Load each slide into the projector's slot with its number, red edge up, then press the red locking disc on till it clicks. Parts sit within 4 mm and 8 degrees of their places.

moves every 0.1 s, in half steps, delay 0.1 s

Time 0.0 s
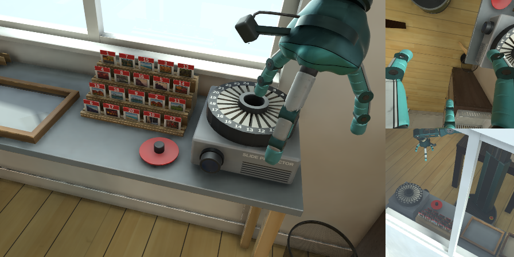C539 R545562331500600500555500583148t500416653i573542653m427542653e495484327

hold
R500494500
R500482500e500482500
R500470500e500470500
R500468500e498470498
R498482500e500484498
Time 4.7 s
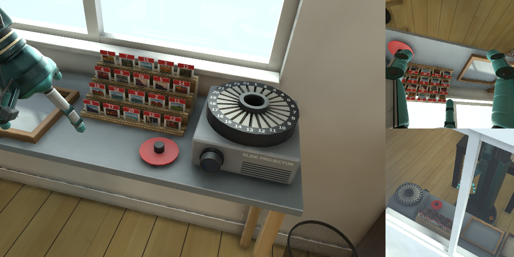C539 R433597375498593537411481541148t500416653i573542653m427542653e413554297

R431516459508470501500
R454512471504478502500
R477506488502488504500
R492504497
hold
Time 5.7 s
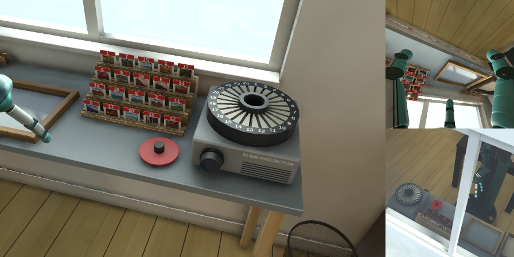C539 R418601367487591541404479518148t500416653i573542653m427542653e416552282

B543498447
R509504509 B541498449
B531499462
B516500483
B511500497
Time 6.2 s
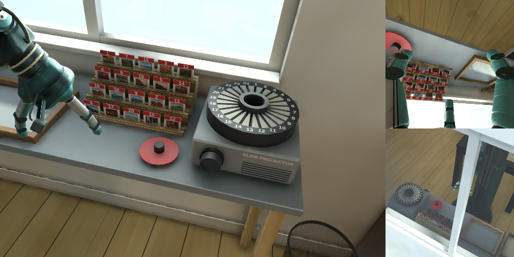C539 R443602380493591541408478533148t500416653i573542653m427542653e427552294

R487494489 B519500502
B535500501
B548500501
B558500500
B563500500
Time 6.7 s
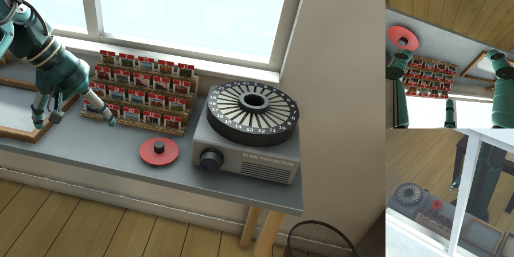C539 R450600386495590543408479533148t500416653i573542653m427542653e436552304

B562500500
B556500500
B547500500
B535500500
B519500500
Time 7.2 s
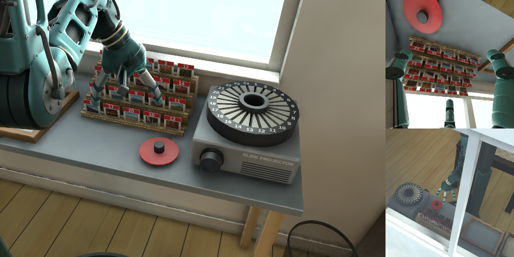C539 R472601410494591542408478533148t500416653i573542653m427542653e457552326

hold
hold
hold
hold
hold
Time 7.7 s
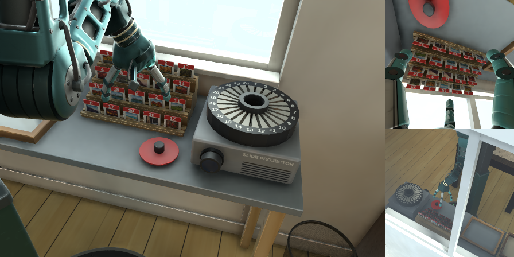C539 R475601413494591542408479534148t500416653i573542653m427542653e460552329

hold
hold
hold
hold
hold
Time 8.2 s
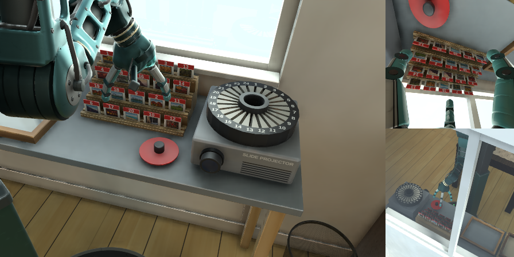C539 R476601413494591542408478534148t500416653i573542653m427542653e460552329

R504490506498496500500t500503500i498499500m502499500
R513480517496488500500t500508500i493496500m507496500
R529480542492480503500t500512500i490494500m510494500
R543486563488472503500t500510500i490495500m510495500
R556492578488466501500t500507500i491495500m509495500
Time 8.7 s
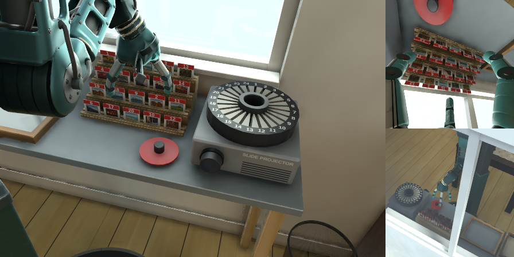C539 R478598417490592539406479527135t500424653i566538653m434538653e459553335

R560496582488464499500t500505500i491495500m509495500
R560498582486464497500t500505500i491495500m509495500
R560498582486464497500t500506500i491495500m509495500
R558500582488466497500t500507500i490494500m510495500
R556502580488466497500t500508500i490494500m510494500
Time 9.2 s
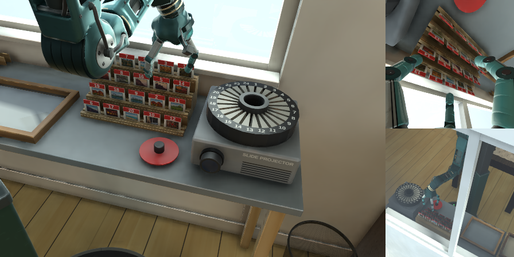C539 R493597437480595522402480499106t500435653i552530653m448530653e465553363

R554510576490466495500t500508500i490494500m510494500
R547520569490468495500t500508500i490494500m510494500
R532538546492476495500t500508500i490494500m510494500
R516548523496482496500t500508500i489494500m511494500
R504548506t500511500i489494500m511494500
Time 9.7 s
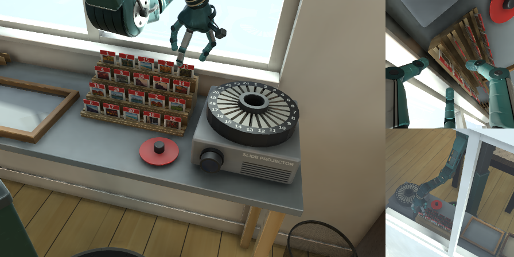C539 R505601454479597506406481473074t500448653i536521653m463521653e476545385

R500538500t500512500i489494500m511493500
R500522498500500498500t500513500i489493500m511493500
R500510498500500498500t500513499i489494499m511494499
Rt500513499i494497499m506497499
Rt500513500i496498500m504498500
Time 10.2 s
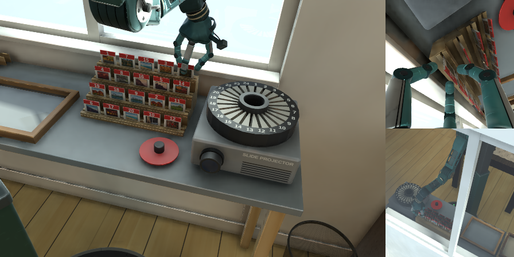C539 R506609455480598504407482469036t500466653i520512653m480512653e476545386

Ri499500500m501500500
Rt500504498i490494496m510494496
Rt500502500i497498500m503498500
Rt500504501i497498501m503498501
Rt500503501i499499502m501499502
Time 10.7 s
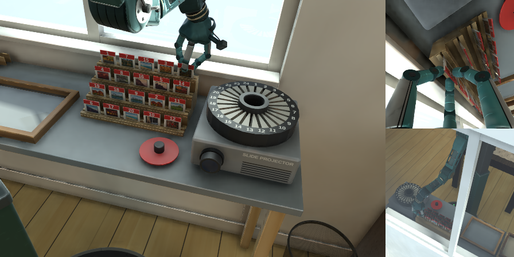C539 R506610455480598505406482469015t500479651i512507651m488507651e476545386

Rt500505500i496498500m504498500
Rt500506500i495497500m505497500
Ri495497500m505497500
Rt500505500i500500499m500500499
Rt500506500i500500499m500500499
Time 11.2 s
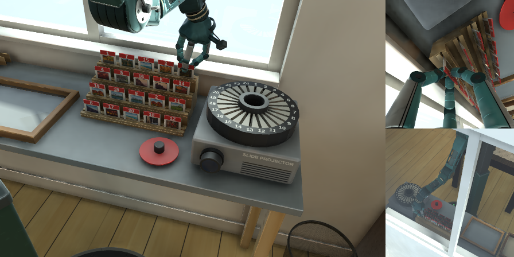C539 R506610455480598505406482469007t500487653i510506654m491505653e476545386

Rt500506499
Rt500503499i498499499m502499499
Rt500509494i485492491m513492492
Rt500517489i475486482m523487483
R500496500t500522485i469482475m527484478
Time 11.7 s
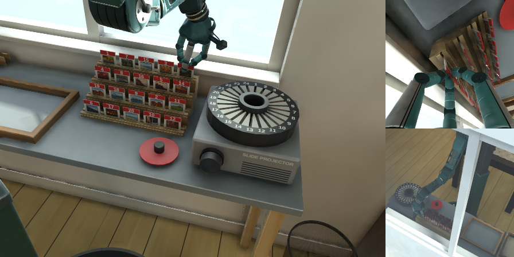C539 R506610455480598504406482469002t500492652i510506653m492504652e476545386

R500484500
R500466500500504500500m525486480
R505444492500520500500i471483477m525485479
R514430477498538500500
R532438451498552502500
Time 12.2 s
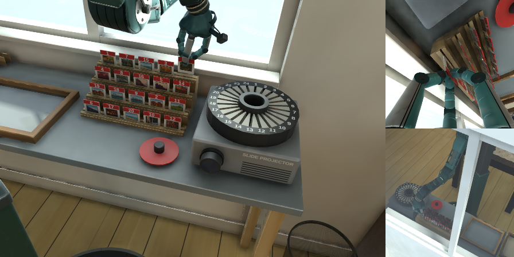C539 R506603454480598506405482475000t500494651i509505652m494503650e476545386

R549456430498560502500
R559476413498564502500
R563490407496564502500
R565498405496564502500
R567500407496564502500
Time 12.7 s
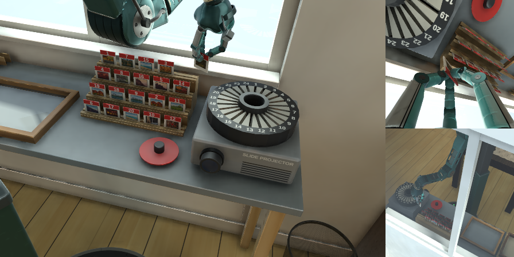C539 R518593437484598514405481525000t500494651i509505652m494503650e478548378

R565504407496564502500
R565504407498564500500
R563504407498564500500
R563502409498562502500
R559502413498560502500
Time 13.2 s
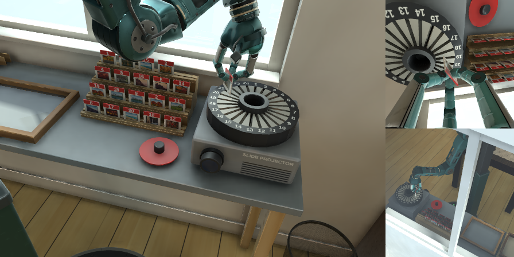C539 R535593413493598520434480573000t500494651i509505652m494503650e481549370

R552502424498552502500
R538502445498538502500
R523500466498524500500
R511500483498512500500
hold
